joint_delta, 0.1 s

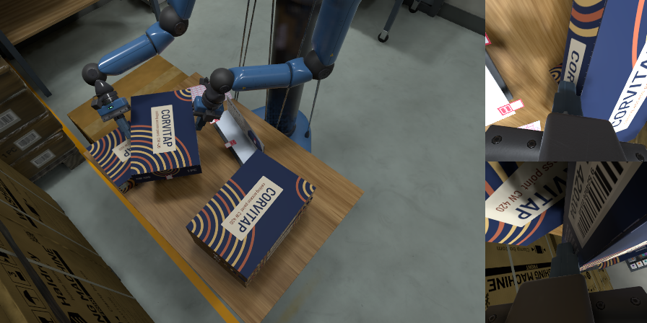R joints 20 22 61 47 -85 102, 591 -230 811, 25 68 -69, -83 52 21, 0. L joints -38 -4 103 2 -74 84, 417 -56 811, 33 -30 -90, 64 -62 44, 0. Torso joints 695. Base. Camera 850 471 1694, -40 -31 -86, -59 80 -1

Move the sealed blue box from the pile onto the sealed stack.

R469485565519476593500 L592495560562453366500 B500500500
